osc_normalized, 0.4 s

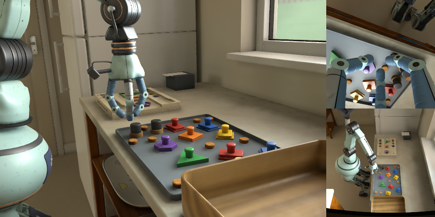R 245 -201 108, -1 0 -100, 18 98 -1, 24, tips 0 -23 145, 16 9 144, -16 9 144. Base. Camera 43 -945 321, 36 90 -26, 92 -38 -5

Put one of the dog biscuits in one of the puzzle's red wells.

[0.171, 0.119, -0.057, 0.006, -0.002, -0.061, 0.48, 0.000, -0.077, 0.037, 0.117, 0.067, 0.056, -0.114, 0.066, 0.058, 0.000, 0.000, 0.000]
